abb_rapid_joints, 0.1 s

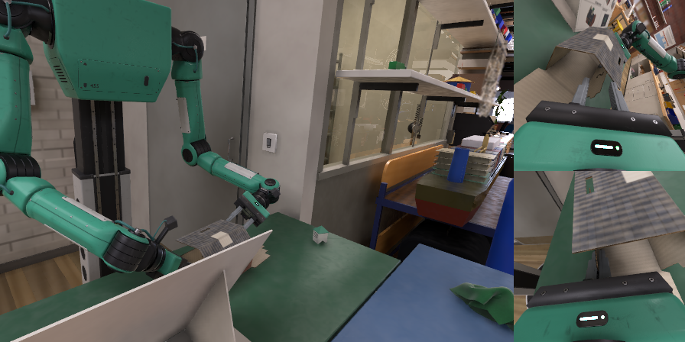R joints 14 8 -32 67 -108 70 86, 464 29 35, -17 80 -57, 98 20 -1, 1. L joints -4 8 12 82 79 -88 -59, 454 202 100, 18 -92 -34, -69 -36 63, 39. Torso joints 892. Base. Camera 1081 -341 488, -69 69 -24, 69 72 7
T_ROB_R: MoveAbsJ [13.8,7.5,-32.2,66.7,-108.2,69.8,86.2], vmax, fine, tool0;
T_ROB_R: g_MoveTo 1.4;
T_ROB_L: MoveAbsJ [-3.7,8.2,11.5,81.7,79.2,-88.2,-58.8], vmax, fine, tool0;
T_ROB_L: g_MoveTo 38.6;
Set_torso [892.3];
Set_base [0.0,0.0,0.0];

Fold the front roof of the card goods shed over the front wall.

T_ROB_R: MoveAbsJ [13.9,7.6,-32.4,66.7,-108.5,69.8,86.5], vmax, fine, tool0;
T_ROB_R: g_MoveTo 0.0;
T_ROB_L: MoveAbsJ [-5.2,10.1,10.5,86.5,74.8,-85.7,-60.5], vmax, fine, tool0;
T_ROB_L: g_MoveTo 45.6;
Set_base [-0.1,0.0,0.0];
